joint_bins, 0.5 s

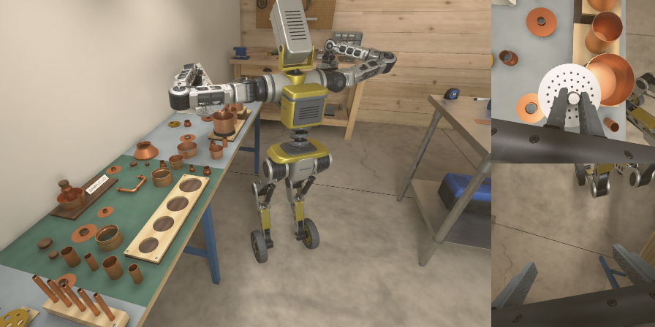R joints -4 100 31 135 -63 102 -129, 262 -308 278, 0 0 -100, 0 100 0, 110. L joints 79 101 -70 120 -75 74 -22, 357 385 224, 33 -27 -90, -66 -75 -1, 17. Torso joints 366. Base. Camera -1003 526 720, 79 -22 -57, -28 -96 -2

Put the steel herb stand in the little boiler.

128 128 128 128 128 128 128 255 119 106 132 167 118 118 150 13 128 128 128 128
